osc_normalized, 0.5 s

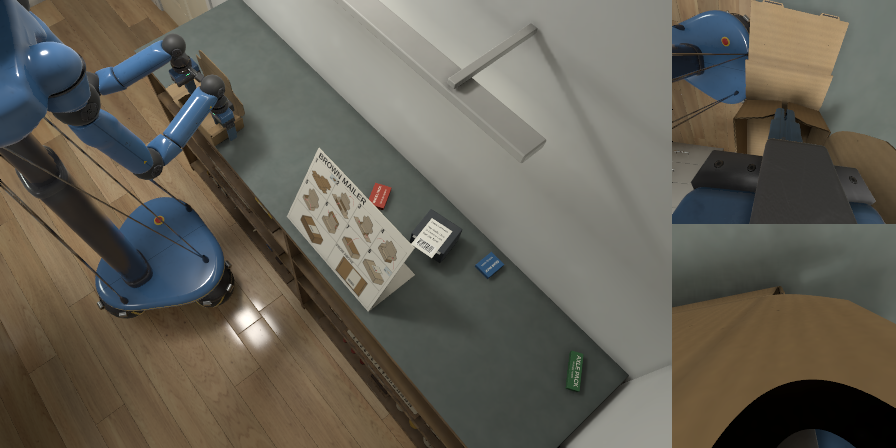R 449 -98 48, -1 4 -100, 4 -100 -4, 80. L 442 114 57, 1 0 -100, 100 3 1, 2. Base. Camera 80 -1269 1574, 26 37 -89, 79 -61 -2

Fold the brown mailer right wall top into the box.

[0.003, -0.023, 0.101, 0.508, 0.020, 0.000, -0.69, 0.000, 0.000, 0.000, 0.000, 0.000, 0.000, 0.85, 0.000, 0.000, 0.000]
